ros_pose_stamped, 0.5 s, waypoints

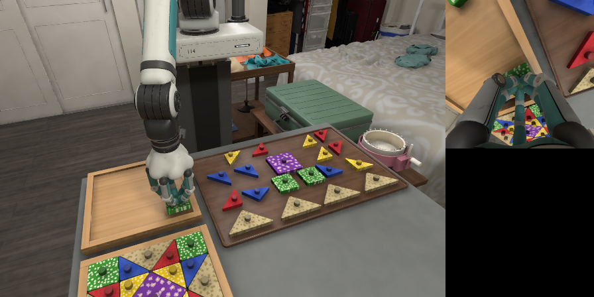R 628 -183 62, 0 0 -100, 98 21 0, 10, tips 0 -12 146, 13 -4 146, 8 10 147, -8 11 146, -12 -4 147. Base. Camera 1124 -172 537, -80 18 -58, 25 97 -4
pose: {position: {x: 0.6285, y: -0.1829, z: 0.0623}, orientation: {x: -0.629, y: -0.778, z: 0.000, w: 0.000}}
gripper: {position: 0.0097}
thumb: {thumb_x: 0.0000, thumb_y: -0.0122, thumb_z: 0.1464}
index: {index_x: 0.0125, index_y: -0.0040, index_z: 0.1465}
middle: {middle_x: 0.0080, middle_y: 0.0105, middle_z: 0.1466}
ring: {ring_x: -0.0077, ring_y: 0.0107, ring_z: 0.1464}
little: {little_x: -0.0116, little_y: -0.0035, little_z: 0.1466}
base: {forward: 0.0000, left: 0.0000, turn_left: 0.000}

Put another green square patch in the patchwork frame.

pose: {position: {x: 0.6306, y: -0.1800, z: 0.0461}, orientation: {x: -0.629, y: -0.778, z: 0.000, w: 0.000}}
gripper: {position: 0.0092}
thumb: {thumb_x: 0.0000, thumb_y: -0.0133, thumb_z: 0.1465}
index: {index_x: 0.0136, index_y: -0.0041, index_z: 0.1465}
middle: {middle_x: 0.0080, middle_y: 0.0115, middle_z: 0.1466}
ring: {ring_x: -0.0077, ring_y: 0.0117, ring_z: 0.1464}
little: {little_x: -0.0126, little_y: -0.0035, little_z: 0.1467}
base: {forward: -0.0004, left: -0.0004, turn_left: 0.000}
